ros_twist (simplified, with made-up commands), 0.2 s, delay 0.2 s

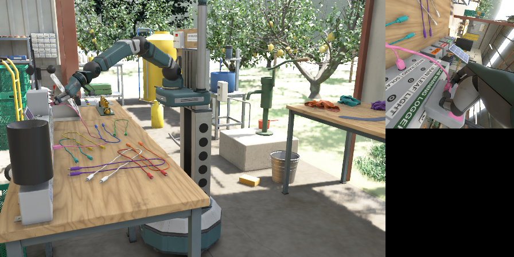R 747 494 221, 85 -6 -53, 7 100 1, 6, tips 21 31 107, 18 59 108, 6 45 63. Base. Camera 754 1988 482, -38 -89 -25, -92 39 1

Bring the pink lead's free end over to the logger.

twist: {linear: {x: 0.000, y: -0.002, z: 0.001}, angular: {x: -0.01, y: -0.02, z: 0.02}}
gripper: {position: 0.000}
thumb: {thumb_x: 0.000, thumb_y: 0.000, thumb_z: 0.000}
index: {index_x: 0.000, index_y: 0.000, index_z: 0.000}
middle: {middle_x: 0.000, middle_y: 0.000, middle_z: 0.000}
cmd_vel: {linear: {x: 0.000, y: 0.000}, angular: {z: 0.00}}
